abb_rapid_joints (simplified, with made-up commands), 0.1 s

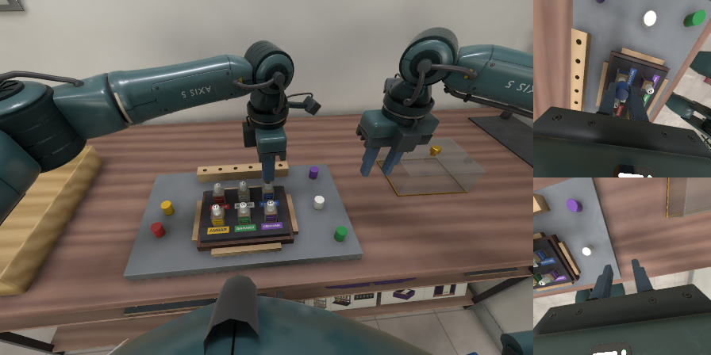R joints 97 59 -90 111 -85 94 -128, 425 -261 157, 0 0 -100, 0 -100 0, 34. L joints 91 5 -87 79 -89 93 166, 463 -47 137, 0 0 -100, -100 -4 0, 21. Torso joints 346. Base. Camera 110 -8 476, 70 -7 -71, -10 -99 0
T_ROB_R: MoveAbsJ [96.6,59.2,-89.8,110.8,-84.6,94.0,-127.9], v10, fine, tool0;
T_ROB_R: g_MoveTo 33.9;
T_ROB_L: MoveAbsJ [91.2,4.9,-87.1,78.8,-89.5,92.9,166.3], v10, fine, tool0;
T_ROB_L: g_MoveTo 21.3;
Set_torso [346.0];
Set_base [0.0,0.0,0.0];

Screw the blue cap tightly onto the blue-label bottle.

T_ROB_L: MoveAbsJ [90.7,5.0,-87.5,79.0,-89.9,92.4,166.3], v30, fine, tool0;
T_ROB_L: g_MoveTo 0.0;
Set_base [0.0,-0.1,0.0];
